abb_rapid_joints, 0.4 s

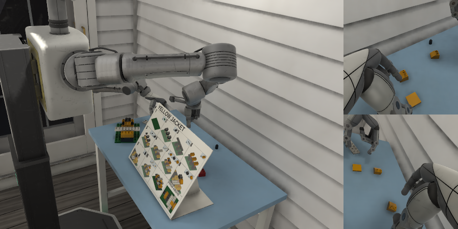R joints 89 59 -108 107 -115 23 -141, 563 -130 904, 0 0 -100, 70 71 0, 26, tips 15 22 122, 17 80 124, 7 47 80, -11 43 72. L joints 17 39 -42 120 31 -57 54, 540 104 829, -11 -44 -89, -97 24 0, 34, tips 13 -16 134, 16 -85 136, 6 -47 80, -11 -44 71. Torso joints 753. Base. Camera -170 -1097 1572, 49 74 -46, 85 -52 6
T_ROB_R: MoveAbsJ [89.2,58.9,-108.4,106.6,-115.2,23.1,-141.1], vmax, fine, tool0;
T_ROB_R: g_MoveTo 25.9;
T_ROB_R: Set_thumb [15.0,21.6,121.6];
T_ROB_R: Set_index [16.7,80.0,123.7];
T_ROB_R: Set_middle [7.1,47.5,80.1];
T_ROB_R: Set_ring [-10.7,43.4,71.7];
T_ROB_L: MoveAbsJ [17.3,39.4,-42.1,120.0,31.5,-57.3,53.8], vmax, fine, tool0;
T_ROB_L: g_MoveTo 33.8;
T_ROB_L: Set_thumb [12.9,-16.0,134.0];
T_ROB_L: Set_index [16.4,-85.3,135.6];
T_ROB_L: Set_middle [6.4,-46.8,79.9];
T_ROB_L: Set_ring [-10.6,-43.6,70.9];
Set_torso [752.7];
Set_base [0.0,0.0,0.0];

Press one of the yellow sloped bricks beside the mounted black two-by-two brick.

T_ROB_R: MoveAbsJ [89.1,59.0,-108.4,106.7,-115.3,23.2,-141.0], vmax, fine, tool0;
T_ROB_R: g_MoveTo 25.4;
T_ROB_R: Set_thumb [15.0,21.5,121.6];
T_ROB_R: Set_index [16.8,80.0,123.6];
T_ROB_R: Set_middle [7.1,47.5,80.2];
T_ROB_R: Set_ring [-10.7,43.4,71.8];
T_ROB_L: MoveAbsJ [25.9,30.5,-43.7,106.6,28.2,-58.5,54.8], vmax, fine, tool0;
T_ROB_L: g_MoveTo 33.7;
T_ROB_L: Set_thumb [13.4,-16.0,134.0];
T_ROB_L: Set_index [16.5,-86.0,135.6];
T_ROB_L: Set_middle [6.2,-46.7,80.1];
T_ROB_L: Set_ring [-10.6,-43.2,70.4];
Set_base [-0.2,0.2,0.0];
